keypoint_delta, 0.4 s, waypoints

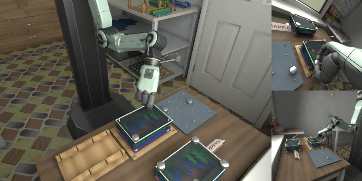R 64 515 571, 0 100 0, -30 0 -95, 8, tips 19 37 129, 27 74 130, 8 54 84, -13 51 74. Base. Camera 1304, 0 61 79, 100 -1 0

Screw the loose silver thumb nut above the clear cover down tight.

R501500499501500506498501497t504497499i497504500m500500499r500500499 B500500500
